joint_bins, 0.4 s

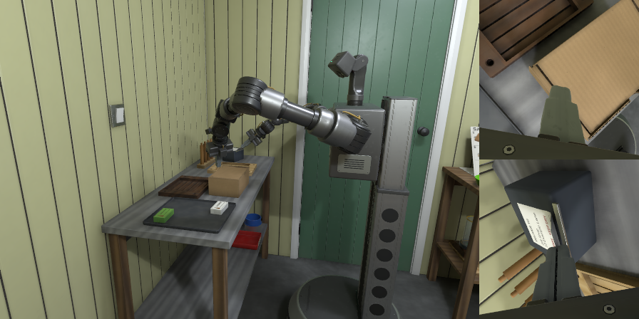R joints 90 68 -102 85 -30 -10 22, 682 -536 105, 76 5 -65, -64 18 -75, 0. L joints 115 25 -121 95 -41 15 -60, 615 114 158, 22 -39 -89, -74 -67 11, 0. Torso joints 655. Base. Camera 148 1344 522, 28 -93 -25, -96 -28 0

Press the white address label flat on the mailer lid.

155 133 143 143 86 126 138 0 128 128 128 128 128 128 128 0 128 128 128 128
